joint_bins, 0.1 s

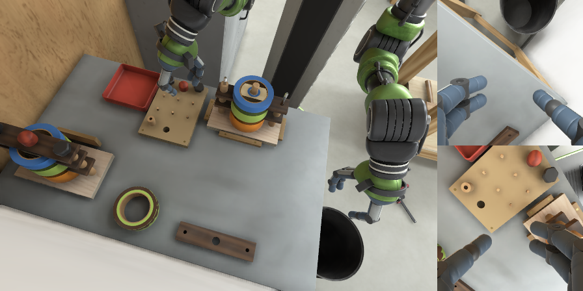R joints -15 10 117 -18 -93 -157, 527 -132 1020, -4 -1 -100, -97 24 4, 43, tips 0 -30 146, 12 31 147, -12 29 147. L joints 10 3 113 -27 -79 -138, 523 348 960, 12 2 -99, 59 81 8, 52, tips 0 35 145, 12 -34 146, -12 -34 147. Torso joints 693. Base. Camera 820 149 1521, -38 -20 -91, -58 82 6

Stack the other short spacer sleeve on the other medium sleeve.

136 131 117 131 137 127 67 128 131 128 128 129 128 128 124 128 128 128 128 128 128 128 107 128 128 128 128 128 128 128 128 128 128 128 128 128
